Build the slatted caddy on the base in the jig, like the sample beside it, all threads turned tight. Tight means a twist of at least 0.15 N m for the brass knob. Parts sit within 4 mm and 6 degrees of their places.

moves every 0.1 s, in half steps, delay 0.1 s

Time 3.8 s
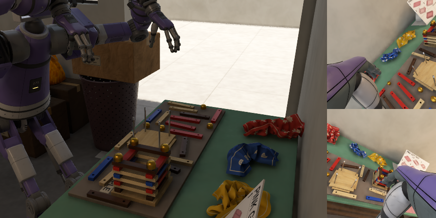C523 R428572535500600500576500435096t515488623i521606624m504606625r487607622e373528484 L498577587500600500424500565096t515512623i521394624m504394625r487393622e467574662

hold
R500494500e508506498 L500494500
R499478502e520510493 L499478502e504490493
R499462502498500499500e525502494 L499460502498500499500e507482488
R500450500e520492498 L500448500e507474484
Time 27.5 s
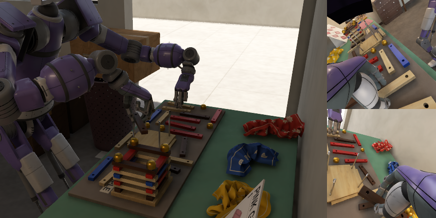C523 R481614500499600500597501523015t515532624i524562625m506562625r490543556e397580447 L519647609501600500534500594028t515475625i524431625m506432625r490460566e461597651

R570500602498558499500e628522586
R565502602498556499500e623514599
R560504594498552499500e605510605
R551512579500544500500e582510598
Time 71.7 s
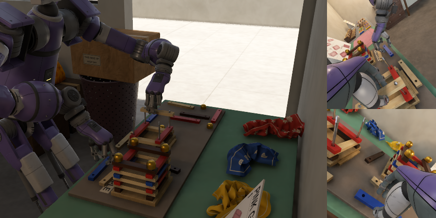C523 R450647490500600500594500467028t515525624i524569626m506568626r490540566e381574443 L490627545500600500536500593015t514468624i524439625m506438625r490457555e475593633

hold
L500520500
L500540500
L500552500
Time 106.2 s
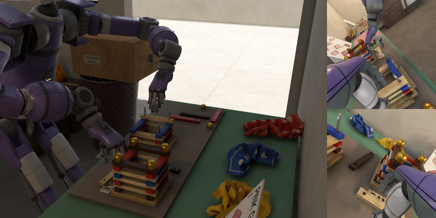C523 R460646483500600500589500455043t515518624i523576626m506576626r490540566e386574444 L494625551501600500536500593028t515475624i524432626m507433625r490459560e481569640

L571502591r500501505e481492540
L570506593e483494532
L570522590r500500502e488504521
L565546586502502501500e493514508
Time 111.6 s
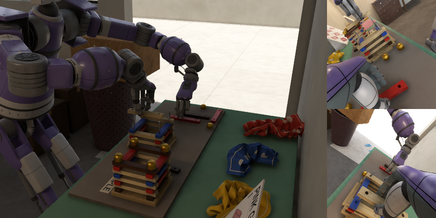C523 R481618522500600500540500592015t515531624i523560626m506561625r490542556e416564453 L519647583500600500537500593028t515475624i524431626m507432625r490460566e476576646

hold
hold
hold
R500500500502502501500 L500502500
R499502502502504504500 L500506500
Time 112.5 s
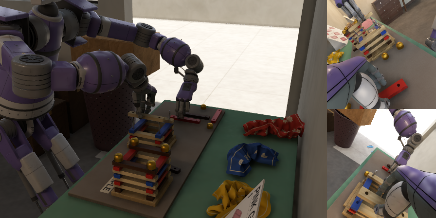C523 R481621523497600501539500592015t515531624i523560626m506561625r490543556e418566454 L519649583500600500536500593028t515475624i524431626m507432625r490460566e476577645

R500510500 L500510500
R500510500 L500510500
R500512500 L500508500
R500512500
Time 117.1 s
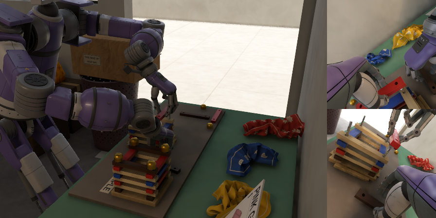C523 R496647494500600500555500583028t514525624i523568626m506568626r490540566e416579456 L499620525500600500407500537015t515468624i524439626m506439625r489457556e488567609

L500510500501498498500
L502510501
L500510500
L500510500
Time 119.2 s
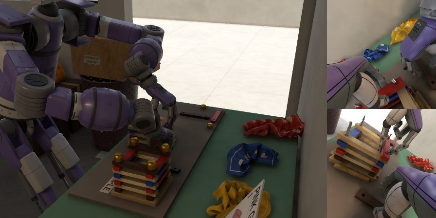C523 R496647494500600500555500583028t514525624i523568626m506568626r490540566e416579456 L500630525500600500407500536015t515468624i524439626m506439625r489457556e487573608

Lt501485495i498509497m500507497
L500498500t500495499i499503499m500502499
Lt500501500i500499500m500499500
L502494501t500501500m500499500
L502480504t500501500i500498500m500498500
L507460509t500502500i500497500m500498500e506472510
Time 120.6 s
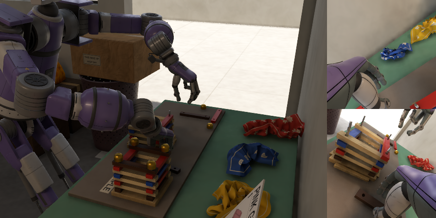C523 R496647494500600500555500583028t514525624i523568626m506568626r490540566e416579456 L521616549500600500407500536029t514475624i524431626m506432625r490459565e485563632

L579502589
L581504590
L581518588e483500532
L573540581e488506521
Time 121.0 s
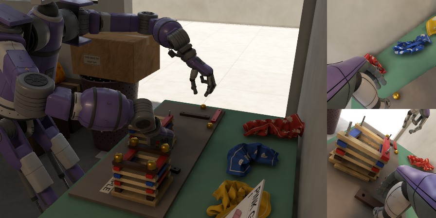C523 R496647494500600500555500583028t514525624i523568626m506568626r490540566e416579456 L539616568500600500407500537029t514475624i524431626m506432625r490460566e480563644

L565564574500500500500e492520509
R500502500 L557584564e500528496
L541594545
L526600530
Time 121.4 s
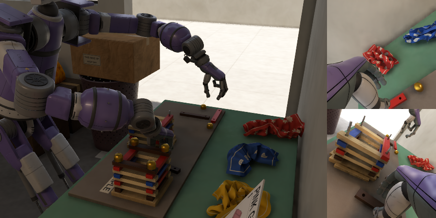C523 R496647494500600500555500583028t514525624i523568626m506568626r490540566e416579456 L554632585499600500407499537029t514475624i524431626m506432625r490460566e479568645

L512578512
L503552502
L500526500
L500508500
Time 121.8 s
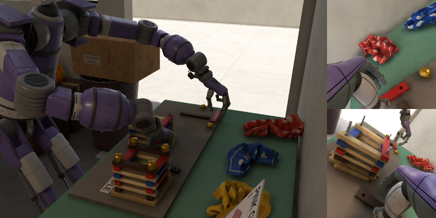C523 R496647494500600500555500583028t514525624i523568626m506568626r490540566e416579456 L557646588500600500407500537029t514475624i524431626m506432625r490460566e479573642

hold
hold
L498510499
L498520499
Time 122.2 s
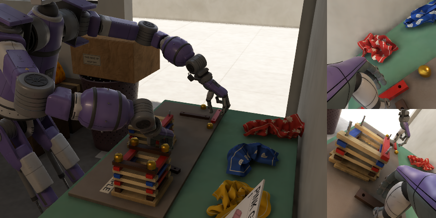C523 R496647494500600500555500583028t514525624i523568626m506568626r490540566e416579456 L557647588500600500407500537029t514475624i524431626m506432625r490460566e479574642

L498524499
L500516500
L500510500
hold
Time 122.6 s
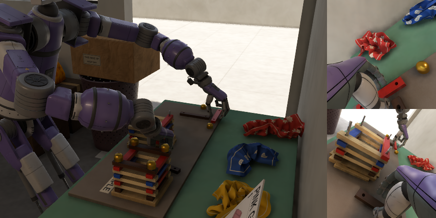C523 R496647494500600500555500583028t514525624i523568626m506568626r490540566e416579456 L556651588500600500407500537029t514475624i524431626m506432625r490460566e479576641

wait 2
Lt501495500i500506500m500505500
L500502500
Lt500495500i500507500m500505500
Lt500496500i500506500m500505500
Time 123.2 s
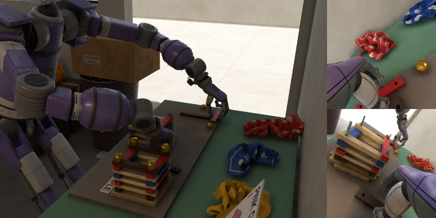C523 R496647494500600500555500583028t514525624i523568626m506568626r490540566e416579456 L556651588500600500407500537020t515471624i524436626m506436625r490460566e479576640

L500500500t500496500m500505500
L500498500t500496499i499504499m500502499
L500482500t501488496i498506497m500504497r500499498
L497456498t502481493i498509496m499507496r500500497
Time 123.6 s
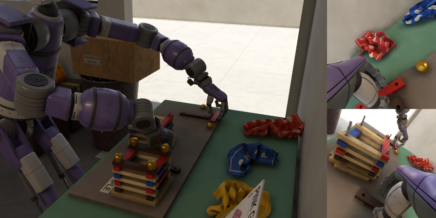C523 R496647494500600500555500583028t514525624i523568626m506568626r490540566e416579456 L556651588500600500407500537017t515471625i524439626m506439626r490460566e479576640

L482424487t503480493m499508496e496460526
L464400474i498511497m499509497r500500497
L444398462r500500497
L430406454t502482494
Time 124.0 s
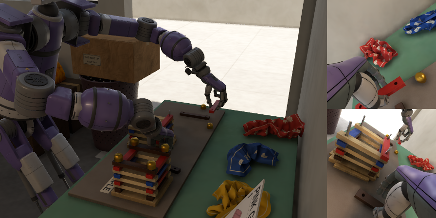C523 R496647494500600500555500583028t514525624i523568626m506568626r490540566e416579456 L553636585500600500407500537015t515468624i524439626m506438625r490460563e478569645

L417416444m500509496r500500497
L409434439
L402462434e507484492
L396484429t502481494i499511496r500499497e513494478
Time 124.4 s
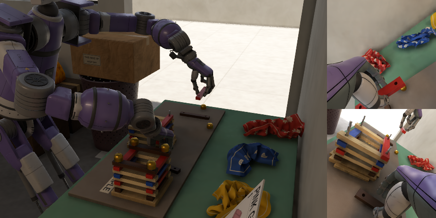C523 R496647494500600500555500583028t514525624i523568626m506568626r490540566e416579456 L536619574501600500407501536015t515469624i523439626m506439625r490460559e477564649

L392496427e518502466
L391500426e522506455
L392502427r500499499e527510444
L394502428e529512431
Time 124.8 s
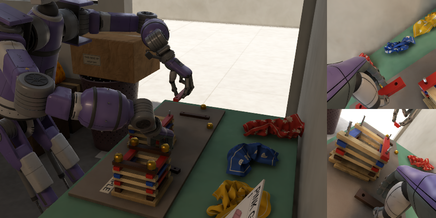C523 R496647494500600500555500583028t514525624i523568626m506568626r490540566e416579456 L513617558501600500407501536015t515469624i524440626m506439625r490459557e480563643

L391500428e529514417
L395500430e525514408
L401500432e520514400
L414502442e512514405
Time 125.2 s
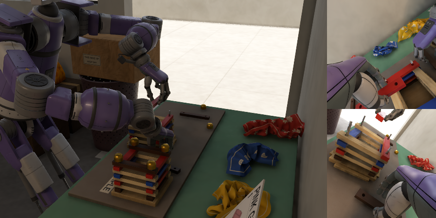C523 R496647494500600500555500583028t514525624i523568626m506568626r490540566e416579456 L490617543500600500407500536015t515469624i524440626m506439625r490458556e486566626

L440512460e503516432
L467520478
L488516493
hold
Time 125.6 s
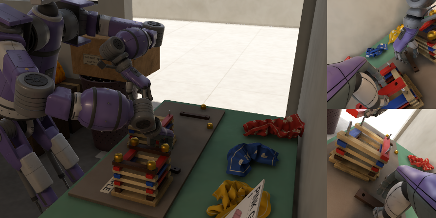C523 R496647494500600500555500583028t514525624i523568626m506568626r490540566e416578456 L476619534500600500407500536015t515469624i524440626m506439625r490458556e487569611

hold
L500500500
hold
R500504500 L501502498500498500500
R500508500 L501506498
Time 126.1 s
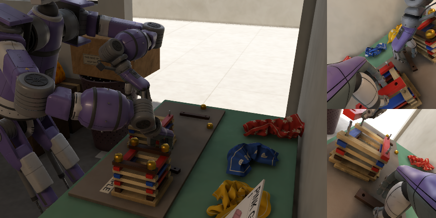C523 R496647494500600500555500583028t514525624i523568626m506568626r490540566e416579456 L476620534500600500407500536015t515469624i524440626m506439625r490458556e487570611

R500512500 L501508498503498499500
R500512500 L500510500
R500510500 L500512500
R500510500 L500512500
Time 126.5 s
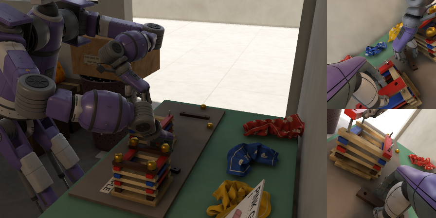C523 R496649494500600500555500583028t514525624i523568626m506568626r490540566e416580457 L476622534500600501406500535015t515469624i524440626m506439625r490458556e487571609

R502510501 L500510500
R502510501 L500512500
L500512500
L500512500
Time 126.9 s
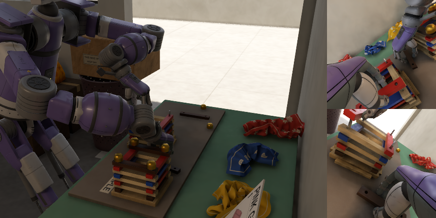C523 R496651494500600500555500583028t514525624i523568626m506568626r490540566e417581458 L476624534500600501406500535015t515469624i524440626m506439625r490458556e487572610

L500510500
L500510500
L500506500
hold
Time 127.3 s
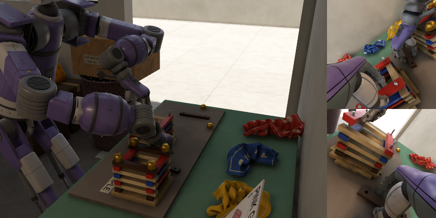C523 R496651494500600500555500583028t514525624i523568626m506568626r490540566e417581458 L476627534500600501406500535015t515469624i524440626m506439625r490458556e486574610

hold
Rt501505500i500494500m500494500 L500510500
R500502500 L500518500
Ri500493499m500494499 L500518500
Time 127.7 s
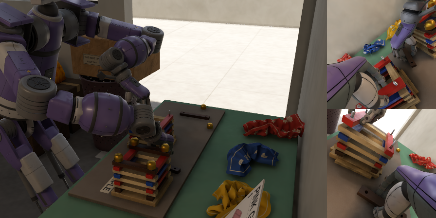C523 R496651494500600500555500583023t515527624i523565626m506565626r490540566e417581458 L476628534500600501406500535015t515469624i524440626m506439625r490458556e486574610

Rt500504500i500495499m500495499 L500512500
Rt500503499i500497499m500498499
Rt501511497i499495498m500496498r500500498
Rt502518494i499492497m500493497r500500497
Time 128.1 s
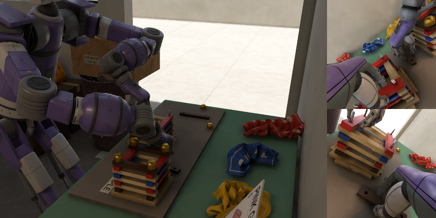C523 R496651494500600500555500583016t515529624i524561625m506561625r490540566e417581458 L476630534500600501406500535015t515469624i524440626m506439625r490458556e486576610

Rt502520493i499491497m499492496 L500500500
Rt502519494i499490497m499491496r500500497 Lt502485495i499508497m500506497r500499500
Rr500500497 Lt500495499i499503499m500502499
R500498500 L500498500t500501500i500499500m500499500r500501500
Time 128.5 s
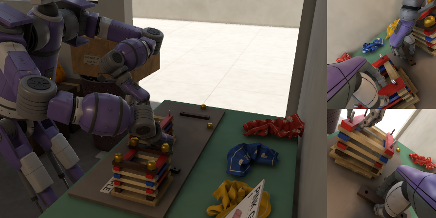C523 R496652494500600500555500583015t515531624i524561625m506561625r490540562e417581458 L476630534500600501406500535015t515469624i524439626m506439625r490457556e486576610

R500484500m500491497r500500497e500484493 Lt500501500i500499500m500499500r500501500
R498462499 L500494500t500501500i500498500m500498500e503490499
R500432500 L502476504500502500500t500502500i500498500m500498500e506478506
R500406504r500501498 L507454509498506499500t500505500i500494500m500495500r500500502e508468519
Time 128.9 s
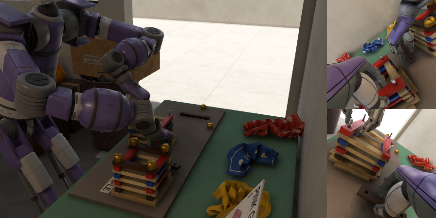C523 R496646494500600500555500583015t515531624i524561625m506561625r490540559e416578456 L476629534500600501406500535020t515471624i524437626m506437625r490458556e486575610

R498392520500498500500 L526440527500520500500r500501505
R496392537500496500500 L546438548500536500500t501502500r500501505
R493412566500492500500r500501499 L559460565499550502500r500501506
R492434591502490501500e526464511 L568484578501558503500r500501505
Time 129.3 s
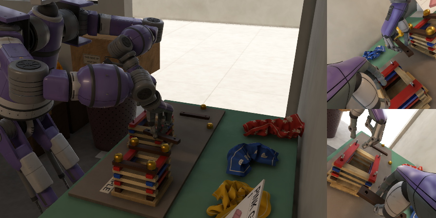C523 R495622502501600500553500585015t515531624i524560625m506561625r490541557e416567453 L485617543500600501418500557029t515475624i524432626m506432625r490459562e485565630

R490462606501488503500 L571498580501560503500i499500500
R490484610499486502500r500501499 L571500580500560500500r500500502
R488498609500486500500 L569500576498558499500e451478578
R490500603501488498500 L567500570498556499500r500500501
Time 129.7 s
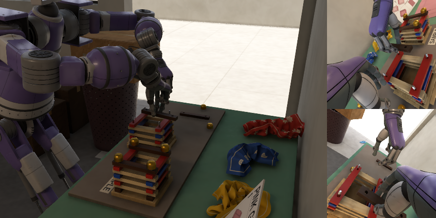C523 R493617525500600499545501590015t515531624i524560625m506561625r490543556e425563459 L499616560500600501450499586028t515475624i523432626m506432625r490460565e474560654

R490500594503488499500 L566498569498554499500
R490502583502490501500 L564500568500554500500
R492504568500492500500e533498534 L566504569500556500500
R496516542e520500521 L566514572502558501500
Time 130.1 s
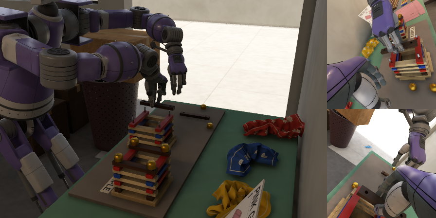C523 R491617541500600500538500592015t515531624i524560625m506561625r490543556e431564465 L512616573500600501482500598028t515475624i523432626m506432625r490460566e470559658

R498520520500498500500 L566534572500560500500
L562564567500558500500
L555592561500548500500
L542608543500534500500
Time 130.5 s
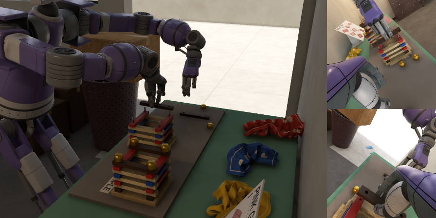C523 R490620545500600500537500593015t515531624i524560625m506561625r490543556e434564468 L526626588499600500523500597028t515475624i523432626m506432625r490460566e475564652

R500500500 L525606529501522498500e521544445
L511580513
R500500500 L504550505
L500522500
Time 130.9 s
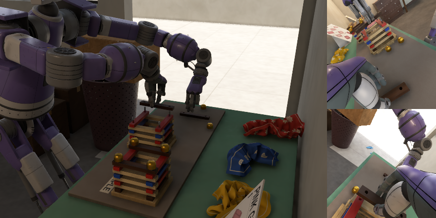C523 R490620545500600500537500593015t515531624i524560625m506561625r490543556e434564468 L530646593500600500536500593028t515475624i523432626m506432625r490460566e479575640

hold
hold
hold
L500502500
R502502501499500497500 L500506500
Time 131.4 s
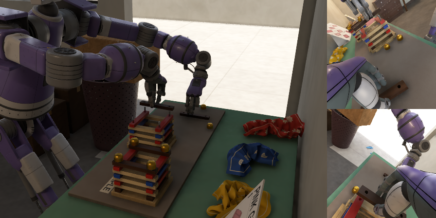C523 R490620545500600500537500593015t515531624i524560625m506561625r490543556e434564468 L530647593500600500536500593028t515475624i523432626m506432625r490460566e479575640

R502504501 L500510500
R500508500 L500510500
R500510500 L500510500
R500510500 L500510500
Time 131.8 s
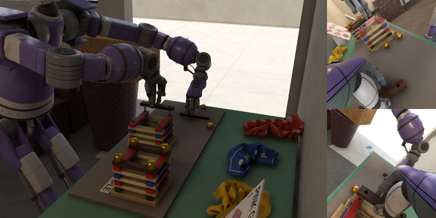C523 R491621546501600499537500593015t515531624i524560625m506561625r490543556e434564468 L530649593500600500536500593028t515475624i523432626m506432625r490460566e479576640

R500510500 L500510500
R500512500 L500510500
R500510500 L500508500
R500510500
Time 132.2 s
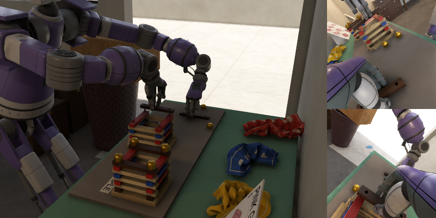C523 R491623546501600499537500593015t515531624i524561625m506561625r490543556e434566469 L530651593500600500536500593028t515475624i523432626m506432625r490460566e479577639

R500510500
R500510500
R500510500
R500510500
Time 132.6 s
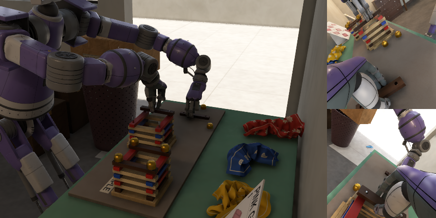C523 R491625546501600499537500593015t515531624i524560625m506561625r490543556e434567469 L530651593500600500536500593028t515475624i523432626m506432625r490460566e479577639

R500510500
hold
hold
hold
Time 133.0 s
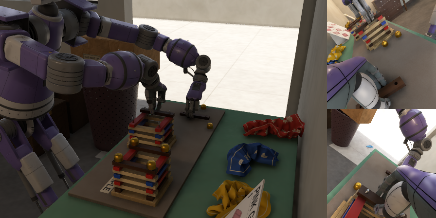C523 R491627546501600499537500593015t515531624i524561625m506561625r490543556e434568469 L530651593500600500536500593028t515475624i523432626m506432625r490460566e479577639

R500498500t501511497i499495499m500495498 L500502500t500495500i500506500m500505500
R500496500t500501500i500499500m500499500
Rt500499500i500501500m500501500 Li500507500m500505500
R500496500t500499500i500501500m500502500 Lt500496500i500505500m500505500
R499480497t500498500i500502500m500502500 Lt500501500i500502500m500502500
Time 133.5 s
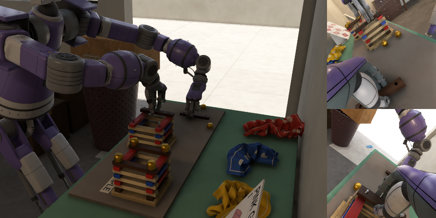C523 R491627546501600499537500593017t515529624i524562626m507562626r490543556e434568469 L530651593500600500536500593019t515471624i523437626m506437625r490460566e479578639

R496460491t500498500i500503500m500503500 L500498500t500493498i500504498m500503498r500500499
R489442468t500496500i500506500m500505500r500499503e480466472 L500480500t501485495i499507497m500505497r500500497
R480434439t500498500r500499505e462462454 L498456496t502479493i499509496m500508496
R471448413r500499506e443474443 L486422477r500500497
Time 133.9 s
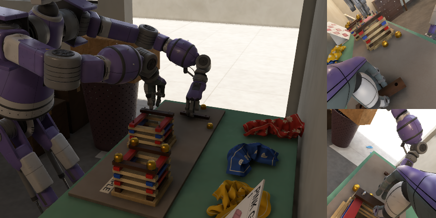C523 R490619543501600499537500593023t515527624i524565626m507565626r490543556e432564466 L530650593500600500536500593016t515470624i524439625m506438625r490460565e479577639

R465476398r500499506e432492443 L472398460i498510497m499509497r500500497
R463490390r500499505e423500445 L460394441
R461498390501500503500r500499504e422506451 L450406428r500500497
R461502386e422504456 L439420415
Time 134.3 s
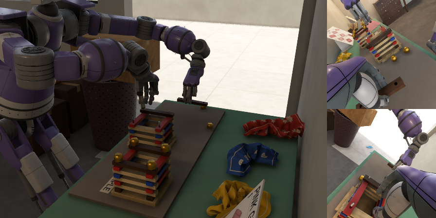C523 R482611519502600500537500593027t515526624i524569626m507568626r490541564e413561451 L524628583501600501536499593015t515469624i523439625m506439625r490460561e478566647

R462502389e425502465 L434438407499502502500r500499497e511472490
R466500393e433500472 L431466401e514482476
R467500399e439498478 L426484393e517492464
R476502423 L425500392r500499498e520498458
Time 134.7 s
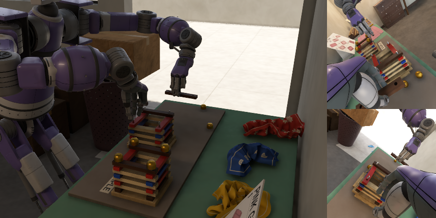C523 R475611498501600500537500593027t515526624i524569626m507568626r490540566e401561445 L511617565501600500537499593015t515469624i523439625m506439625r490459558e480561645

R484500449501498503500 L424500389e524498444
R491500476 L425500392e525498435
L426498393r500498499e522494427
L428502399e520496423
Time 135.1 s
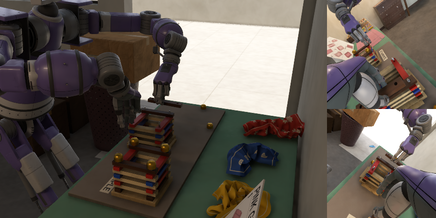C523 R471611486500600501536499593027t515526624i524569626m507568626r490540566e394561443 L495617542500600501537499593015t515469624i523439625m506439625r490458556e485561633

L438502412e514496429
L457512439
L477518468
L491516488
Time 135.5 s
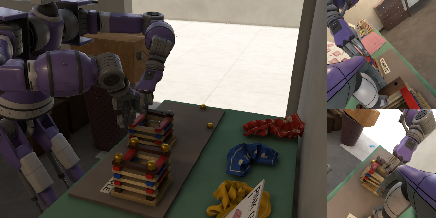C523 R471611486500600500536500593027t515526624i524569626m507568626r490540566e394561443 L482618524500600501537500593015t515469624i523439625m506439625r490456555e488560618

hold
hold
hold
L500502500498500499500
L497504501498498496500
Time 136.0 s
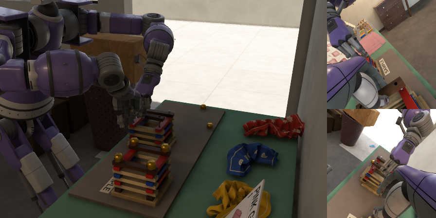C523 R471612486500600500536500593027t515526624i524569626m507568626r490540566e394561443 L481620522500600500537500593015t515469624i523439625m506439625r490456555e488561616

L497506501499498495500
L500508500
L500510500
L500512500
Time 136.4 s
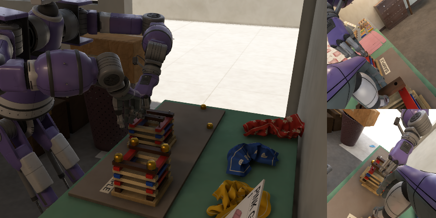C523 R471612486500600500536500593027t515526624i524569626m507568626r490540566e394561443 L481621522503600499536500593015t515469624i523439625m506439625r490456555e488561617

L500512500
L500510500
L500510500
L500510500
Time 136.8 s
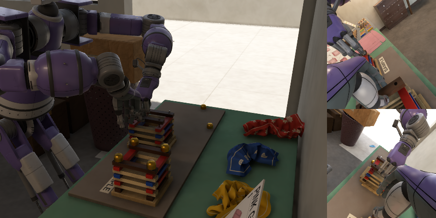C523 R471612486500600500536500593027t515526624i524569626m507568626r490540566e394561443 L481623522502600499536500593015t515469624i523439625m506439625r490456555e488563617

L500510500
L500510500
L500510500
L500510500
